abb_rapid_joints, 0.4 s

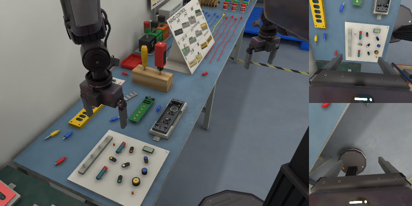R joints -9 0 -5 102 -6 -93 11, 402 -186 937, 0 0 -100, 0 -100 0, 110. L joints 61 105 -106 109 -46 -7 46, 222 507 987, -1 0 -100, -70 -71 0, 110. Torso joints 947. Base. Camera -353 550 1493, 74 -25 -63, -33 -94 -1
T_ROB_R: MoveAbsJ [-9.0,0.4,-4.7,101.7,-6.5,-92.7,11.1], vmax, fine, tool0;
T_ROB_R: g_MoveTo 110.0;
T_ROB_L: MoveAbsJ [60.7,104.5,-105.7,109.4,-46.1,-6.6,46.4], vmax, fine, tool0;
T_ROB_L: g_MoveTo 110.0;
Set_torso [947.5];
Set_base [0.0,0.0,0.0];

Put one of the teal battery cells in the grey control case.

T_ROB_L: MoveAbsJ [56.0,89.3,-111.1,99.7,-35.2,-8.6,51.4], vmax, fine, tool0;
T_ROB_L: g_MoveTo 47.0;
